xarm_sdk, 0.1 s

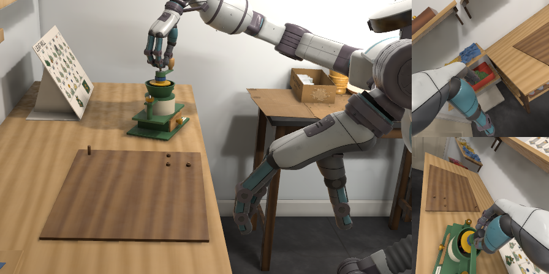R 781 -497 242, 4 -1 -100, 63 78 2, 23, tips 21 36 153, 34 79 154, 9 80 155. L 546 602 289, 0 0 -100, -100 0 0, 119, tips 21 13 152, 30 -130 154, 6 -130 154. Base. Camera 714 1248 665, -5 -93 -37, -100 4 5
right.set_servo_cartesian([780.9, -497.0, 241.9, 179.1, 2.4, 141.2])
right.set_gripper_position(162)
right.move_thumb(21.4, 36.4, 153.1)
right.move_index(33.9, 78.6, 154.2)
right.move_middle(9.1, 80.4, 154.9)
left.set_servo_cartesian([546.2, 602.0, 289.3, -180.0, 0.0, -90.0])
left.set_gripper_position(850)
left.move_thumb(21.4, 13.5, 151.9)
left.move_index(29.9, -129.6, 153.6)
left.move_middle(5.7, -130.1, 154.5)
base.move(0.0, 0.0, 0.0)

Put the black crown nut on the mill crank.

right.set_servo_cartesian([780.9, -496.8, 236.9, 178.7, 2.2, 141.2])
right.set_gripper_position(57)
right.move_thumb(23.4, 55.4, 147.1)
right.move_index(32.9, 71.6, 152.2)
right.move_middle(8.1, 68.4, 150.9)
left.set_servo_cartesian([546.2, 602.1, 289.5, -180.0, 0.0, -90.0])
